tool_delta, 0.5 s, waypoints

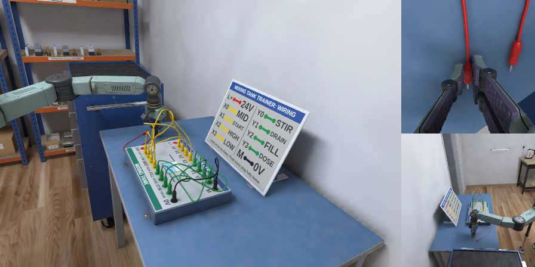R -173 534 1116, 5 98 21, -84 -7 54, 11. Base. Camera 560, 3 43 90, 100 -6 0

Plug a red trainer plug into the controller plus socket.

R499496445529495452490 B500500500
